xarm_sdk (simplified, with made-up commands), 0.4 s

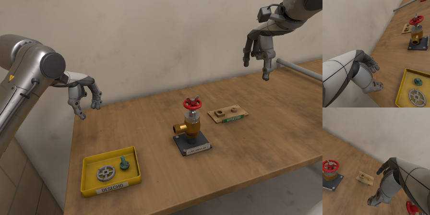R 488 -128 274, 0 0 -100, 99 -17 0, 54, tips 11 3 134, 16 99 135, 7 47 80, -11 44 71. L 594 351 192, 0 0 -100, -78 63 0, 39, tips 14 -23 134, 25 -78 135, 7 -79 135, -11 -44 71. Base. Camera 57 262 510, 81 -20 -55, -29 -96 -7
right.set_servo_cartesian([488.4, -127.9, 274.1, 179.8, 0.1, 80.2])
right.set_gripper_position(442)
right.move_thumb(10.8, 3.0, 134.3)
right.move_index(16.5, 99.0, 135.5)
right.move_middle(7.1, 47.3, 79.6)
right.move_ring(-10.6, 43.6, 71.0)
left.set_servo_cartesian([594.2, 351.5, 192.1, -179.9, -0.1, -128.9])
left.set_gripper_position(321)
left.move_thumb(14.0, -23.1, 134.3)
left.move_index(25.5, -78.4, 135.4)
left.move_middle(6.8, -78.5, 135.1)
left.move_ring(-10.6, -43.6, 71.1)
base.move(0.0, 0.0, 0.0)

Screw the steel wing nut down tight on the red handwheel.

finish()
